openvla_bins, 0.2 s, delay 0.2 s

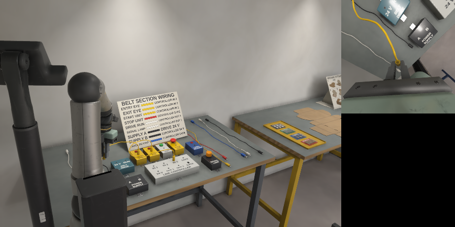R -298 184 1296, -6 94 33, 95 16 -28, 13. Base. Camera 882, 3 -92 -39

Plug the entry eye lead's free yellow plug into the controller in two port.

151 115 138 156 108 116 0 128 128 128
